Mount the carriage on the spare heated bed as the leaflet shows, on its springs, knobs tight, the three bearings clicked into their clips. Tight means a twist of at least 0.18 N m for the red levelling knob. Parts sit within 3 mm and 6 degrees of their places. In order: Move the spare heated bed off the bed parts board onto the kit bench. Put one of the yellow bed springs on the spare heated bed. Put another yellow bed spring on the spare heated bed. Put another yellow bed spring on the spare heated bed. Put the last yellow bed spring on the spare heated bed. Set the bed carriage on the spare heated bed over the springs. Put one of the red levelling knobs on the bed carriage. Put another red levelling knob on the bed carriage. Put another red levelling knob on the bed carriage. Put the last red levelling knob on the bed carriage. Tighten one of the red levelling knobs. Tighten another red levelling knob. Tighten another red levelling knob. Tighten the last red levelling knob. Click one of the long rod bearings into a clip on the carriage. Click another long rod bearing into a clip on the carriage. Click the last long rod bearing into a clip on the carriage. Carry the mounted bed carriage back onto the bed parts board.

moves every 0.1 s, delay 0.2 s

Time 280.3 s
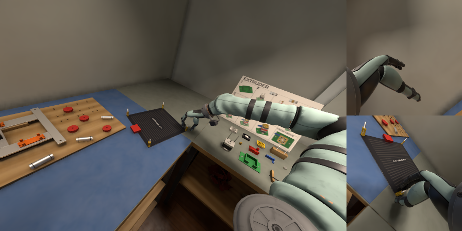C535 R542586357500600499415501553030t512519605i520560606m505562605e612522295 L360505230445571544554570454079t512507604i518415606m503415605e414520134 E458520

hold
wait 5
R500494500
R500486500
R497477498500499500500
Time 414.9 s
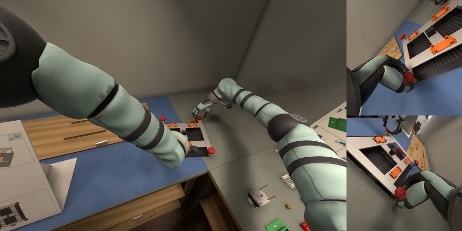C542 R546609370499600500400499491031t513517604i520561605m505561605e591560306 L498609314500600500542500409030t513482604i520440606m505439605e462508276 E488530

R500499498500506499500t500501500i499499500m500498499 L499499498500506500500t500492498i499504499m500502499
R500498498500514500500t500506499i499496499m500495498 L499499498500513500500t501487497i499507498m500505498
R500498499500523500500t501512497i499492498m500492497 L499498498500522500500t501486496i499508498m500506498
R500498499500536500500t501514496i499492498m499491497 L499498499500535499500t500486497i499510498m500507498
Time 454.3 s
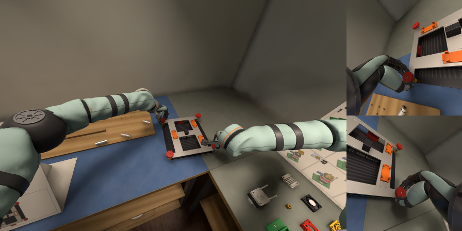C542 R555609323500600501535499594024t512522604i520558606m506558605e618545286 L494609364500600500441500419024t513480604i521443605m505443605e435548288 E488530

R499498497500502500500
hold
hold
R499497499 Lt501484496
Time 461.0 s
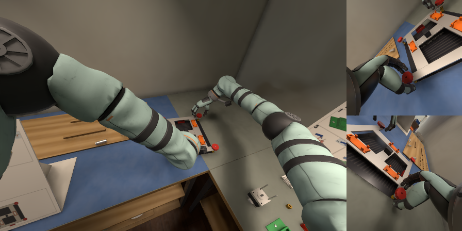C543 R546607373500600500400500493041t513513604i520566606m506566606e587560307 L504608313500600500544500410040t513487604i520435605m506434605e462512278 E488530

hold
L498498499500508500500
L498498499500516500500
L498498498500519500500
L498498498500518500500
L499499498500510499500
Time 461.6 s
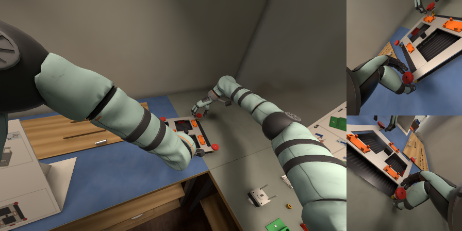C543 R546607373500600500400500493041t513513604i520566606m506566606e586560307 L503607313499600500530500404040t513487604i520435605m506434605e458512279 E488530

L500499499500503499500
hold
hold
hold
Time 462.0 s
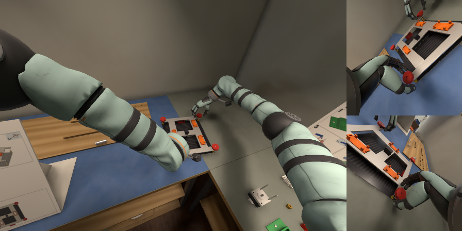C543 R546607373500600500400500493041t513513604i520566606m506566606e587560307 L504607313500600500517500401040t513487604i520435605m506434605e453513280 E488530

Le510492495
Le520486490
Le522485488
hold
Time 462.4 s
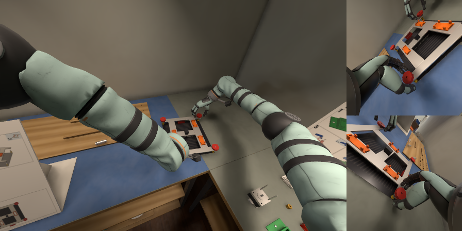C542 R546608373500600500400500493041t513513604i520566606m506566606e587560307 L504608313500600500517500401040t513487604i520435605m506434605e455511279 E488530

hold
hold
hold
hold
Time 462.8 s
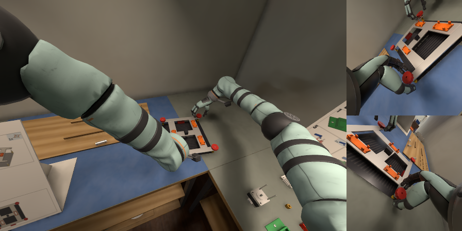C542 R545608374500600500400500493041t513513604i520566606m506566606e586560307 L503608313500600500517500401040t513487604i520435605m506434605e461507276 E488530

R500498498t500502500i500497500m500497500 L500498498t500498500i500502500m500502500
R501499498t500505500i500494500m500494500 L500498498t500494500i500505500m500505500
Ri500494500 L500498498
Rt500505500i500493500m500494500 L500498498500501500500i500505500m500505500
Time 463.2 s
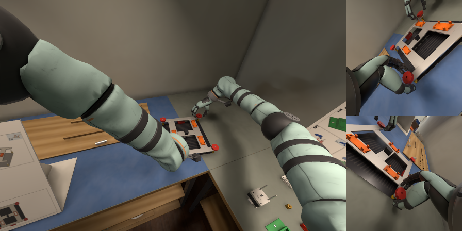C542 R546608374500600500400500493039t513513604i520565606m506564606e586560307 L504608313500600500517500401038t513486604i520435605m506435605e461507276 E488530

R499498499500501500500t500504500m500499499 Lt500496500i500505500m500505500
R499498498500502500500t500504500 L499499499500502500500m499500500
R500498498500503500500t499500500i499497499m500498499 L499499499500503500500t500501500i500501500m500501500
R500498498500505500500t500504499i499495499m500495499 L500498498500505500500t500496499i499502499m500503499
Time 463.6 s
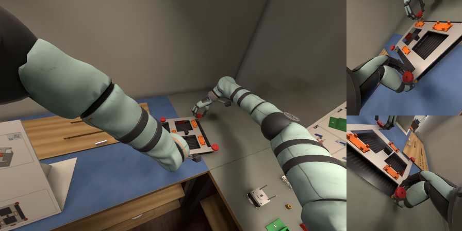C542 R546608374500600500400500494028t513519605i521558606m506560606e586560307 L504608313500600500516500401028t513481604i520440606m506440606e461507276 E488530

R500498498500512500500t501508498i499493498m500493499 L500498498501512500500t500490498i499505499m500506498
R500497498500522500500t501512497i499492498m499492498 L499499499501521500500t501489498i499506499m500506498e478504506
R500497498500536499500t501513497i499492498 L499499499500535500500t500491498i499506499
R500498498501547499500t502514496m499492497 L499498498499547500500t500489497i499508498m500506498e454509507
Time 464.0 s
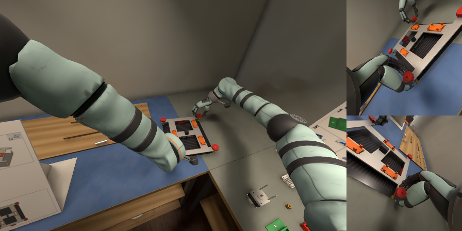C542 R546608374500600500400500509025t512520604i520557605m506558605e590561306 L504608313500600500501500400025t513479604i520441605m505441605e458508277 E488530

R499498498501551500500 L498499498500551499500t500488497m500507498
R499497498501551501500t502513497m500493498 L498499499500551499500t500486497i499509498m500508498
R499497498501550501500m500494498 L498498499500551500500
R500498498501550501500 L499498499500550500500
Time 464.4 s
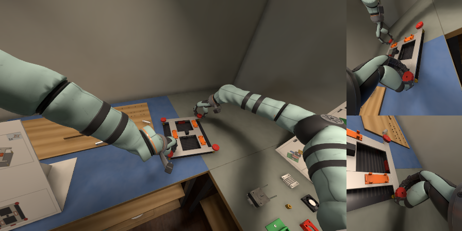C542 R546608374502600499429501571024t513521604i521556605m505557605e603555299 L504608313500600500437500422024t514478604i520441605m505441605e441511279 E488530

R500498498501552500500t502511497i498494498 L500498499500551499500t500487496e520501502
R499498499501553500500 L499498499500553499500t500488497i499507499m500506498
R498497499501553500500t502510498 L498499499500553500500t500490497i499506498m500505498
R498497499500553499500t502512497e460496520 L498499499500553501500t500491498i499506499e513529514
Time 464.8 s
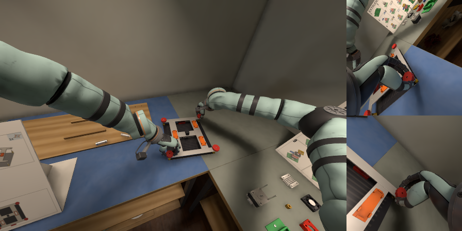C542 R546608373500600499499501600024t512520604i520556605m505558605e602549300 L504608313500600501401501489024t513479604i520442605m505442605e444509279 E488530

R498497499500553499500t502514496i499493498 L499498499500553501500t500492498i499505499m500504499
R498497499501553499500t502515496 L499499500500552501500t500490498m500504499e517537513
R498497498500546498500m500493498 L500499499500545500500t500489497i500506498
R498497498500537498500 L500498499500536500500t499490497e517528507
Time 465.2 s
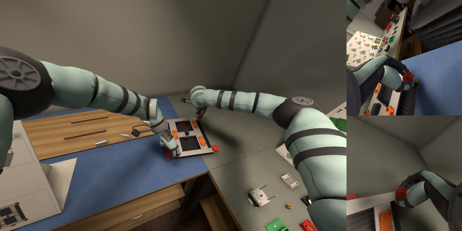C542 R546609374499600500571501570024t512520604i520556605m505557605e588547307 L504608313500600501424500565025t513479604i520442606m505442605e450519283 E488530

R498496498500523499500 L500498499500522501500
R498496498 Lt499489497m500505498
L500498498500501500500t500487497i498508499m500507498
Rt502510498i499494499m501494498 Lt500486496i498508498
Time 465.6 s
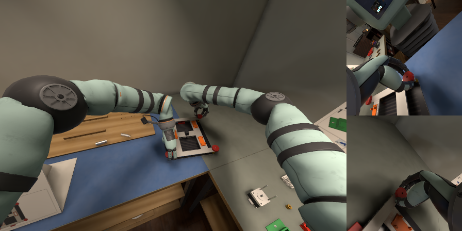C542 R546608373500600500595500532024t512520604i520556605m505558605e573547311 L504608313500600500459500591024t513479604i521442605m505442605e456529286 E488530

Rt502509498m501495498 Lt500485496i498509498m500508498
Rt502508499i499495499 Lt500487497i499508498m500506498
R499497498500499500500t500504499i500498499m499498499 L500498498500499500500t500495499i500503499m500503499e496507502
R499497498500496500500t499500500i500500499m499500500 L500498498500496500500t500501500i500499500m500499500e493507503
R499498498500479500500t499499500i500501500m499501500 L499499499501479500500t500501500e478500502
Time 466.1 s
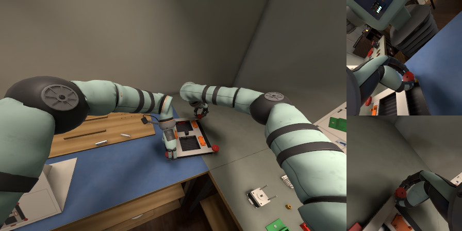C542 R546608373500600500595500532025t512520604i520557605m506558605e573547311 L504608313500600500459500591024t513479604i520442605m505443605e457529286 E488530

R500498498500457500500t500498500i500501500m500501500 L499499499501457500500t500502500i500498500m500498500
R500497498500446500500t500498500i500502500m500502500e546503486 L499498498500446499500t500502500i500498500m500498500
R500498498500443501500t500495500i500505500m500505500 L499498498500443499500t500505500i500495500m500495500
R500498499500443501500i499507500 L499498498500442499500t500505500m500495500
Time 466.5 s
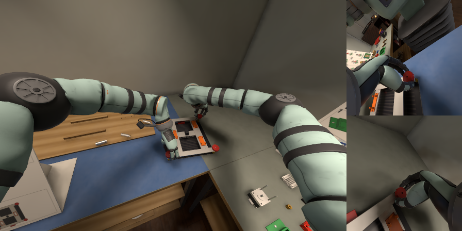C542 R546608373500600500579500561028t512519604i520559605m505560605e582547309 L504608313499600501431499573028t513481604i521440605m505440606e447527286 E488530

R501498499500443501500i500505500 L499498499500442499500
R501499498500445501500m501502500e527503484 L499498499500444499500
R500498499501446501500t501499500 L499498499500446499500
R500498500500448501500 L498498499500448500500
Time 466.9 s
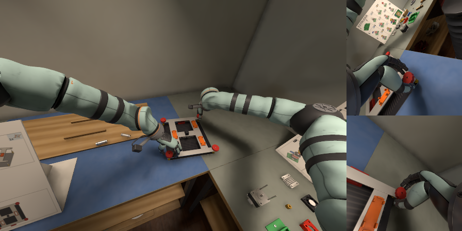C542 R546608373501600499505501600038t512514604i520565605m505564605e600549302 L504608313500600500400500495037t513485604i521435605m505435606e438515281 E488530

R500497501500449502500e499523500 L498499499500448501500e540481488
R500497500500447502500 L499499499501447501500
R500499499500445501500 L498499499501445500500e542495491
R499498499500448501500 L498499499501447500500e529505498
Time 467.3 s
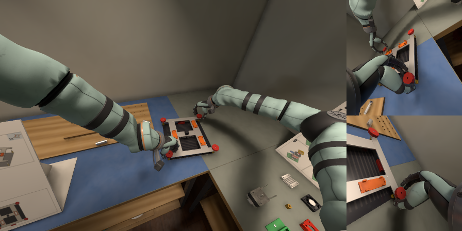C542 R546608374502600500431501573039t513514604i520565605m506565605e604553299 L504608313501600499435500424039t513486604i521435605m505435606e450504275 E488530

R498498499500456501500 L497500498500456501500e518512504
R497499498500469500500 L498499497500470502500e509512506
R498498498500486500500 L499499497500486501500
hold
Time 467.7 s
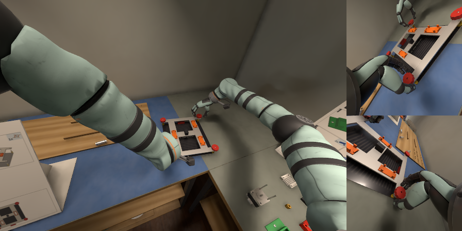C542 R546608374500600501400500505039t513514604i520565605m506565605e591561305 L503608313501600500505500400039t513486604i521435605m505435606e462504274 E488530

hold
hold
R500499497t500505500i500495500m500495500 L499499497t500495500i499505500m500506500
R500499497 L500499496
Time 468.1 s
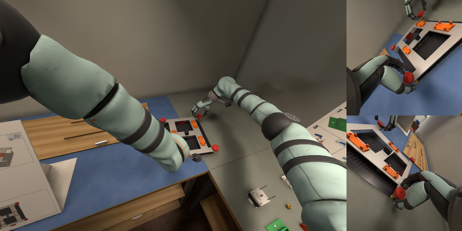C542 R546608374499600501400499493039t513514604i520565605m506565605e586561307 L504608313500600500517500401039t513486604i521435605m505435606e463506274 E488530

R500498497500501499500i500495500m500495500 L500498497500501500500i500505500m500506500
R500497498500502499500t500504500i500495500m500495500 Lt499496500m500501500
R500497498500503500500t500503500 L500499498500503500500t499496500i500501499
R500498498500505500500t500503500i500499500m500499500 L500499498500506500500t500499500i500502499m500502499
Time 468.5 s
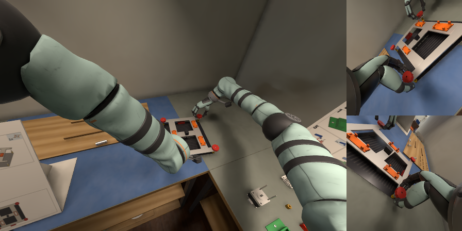C542 R546608373500600501400500494031t513518604i520561605m506561605e587561307 L504608312500600500517500401030t513482604i520439606m505439606e464506274 E488530

R500498498500512500500i499498500m500498499 L499498498500512500500t500498500i499504500m500504499
R500498498500522500500t501508498i499496499m499495498 L499498499500521500500t501492498i499507499m500507498
R500498498500535500500t501513497i499492498m499491497 L499498499500535500500t501486496i499510498m500509497
R500498499500547500500t501514496 L499499499500547500500e453511510
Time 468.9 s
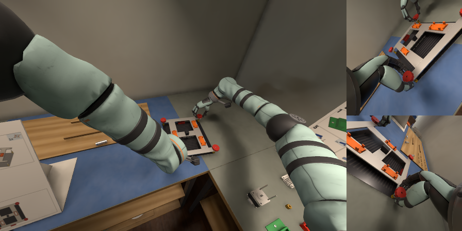C542 R546608373500600500400500504027t513520604i520559605m506560606e591561305 L504608312500600500506500400027t513480604i520439605m505440605e461506275 E488530

R499498498501552500500t501514496i499491498m500490497 L498499499500552499500t500486496i499510498m500508497
R499498498501553501500 L498498499500553499500
R499498498501552501500 L498498499500552499500
R499498498501551501500t502515496 L499498499500551500500
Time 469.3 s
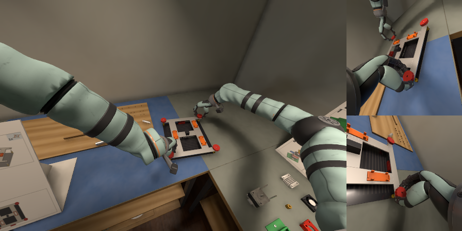C542 R546608373502600500423501564024t513521604i521557605m505558605e604555299 L504608312500600500445500417024t514478604i520441605m505442605e443509278 E488530

R500498499501551500500i498493498 L499498499500551500500
R499497500500552500500 L499498499500552500500e512515509
R499497500500553500500 L498499499500553500500
R498497500501554499500t501514497i499494499m500494498 L497499499500553500500
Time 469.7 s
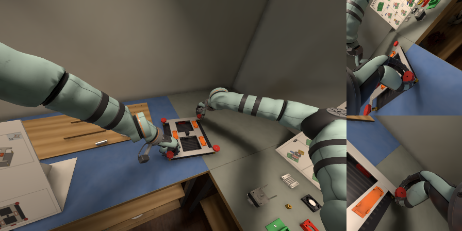C542 R546608373500600500490500600024t513521604i520556605m505557605e603549300 L504608312500600501402500480024t513478604i520441605m505443605e444509278 E488530

R499498499500554498500 L498498499499553500500
R499498499500552498500i499495499 L499498499499551501500
R499497499500545499500t502513497i499496499m500495499 L499498498500544501500t502488497i499508498m500507498e521530509
R499497499500536499500t503512498i500497499m500496499 L499499497500535500500e513527507
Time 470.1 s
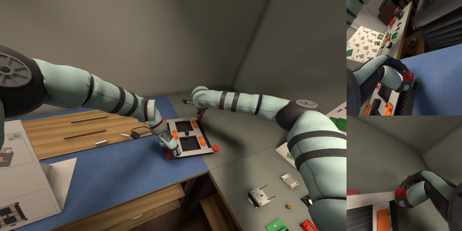C542 R546608373499600500565501576024t512519604i520555605m505557605e588548307 L504608313501600501419500558024t512478604i520441605m505443605e450519283 E488530

R498497498500521499500t504511498i500498499 L499499498500520500500
Rt504510498 Li499507498m500506498
Rt504509498
Rt503508498 L499498497
